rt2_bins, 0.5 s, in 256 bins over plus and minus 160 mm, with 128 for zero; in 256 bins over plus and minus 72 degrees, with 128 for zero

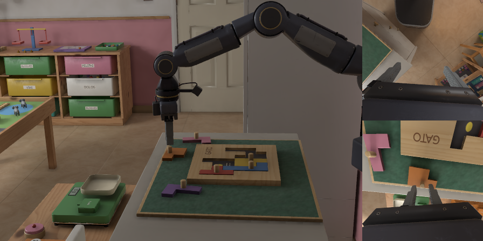R 498 -596 63, 0 0 -100, 49 87 0, 30. L 423 138 270, 0 0 -100, 0 100 0, 110. Base. Camera 1274 641 557, -53 -80 -29, -83 56 -3

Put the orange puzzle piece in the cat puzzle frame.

0 128 127 118 128 128 128 184 128 128 128 128 128 128 0 128 128 128
